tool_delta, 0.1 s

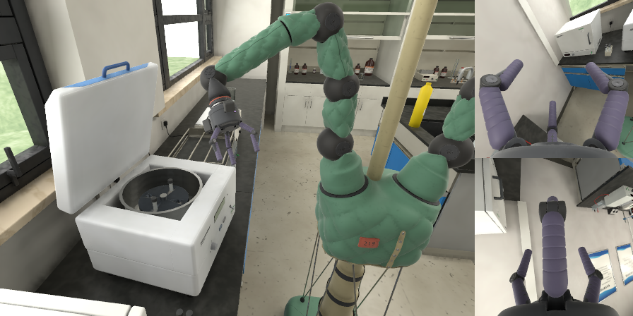R 4 340 617, 29 71 -65, 74 26 62, 102. L 753 306 431, -88 9 -47, -48 -2 88, 102. Camera 1767, 0 48 88, 100 -1 0

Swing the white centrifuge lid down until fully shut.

R525479427493516488489 L500500500500500500500
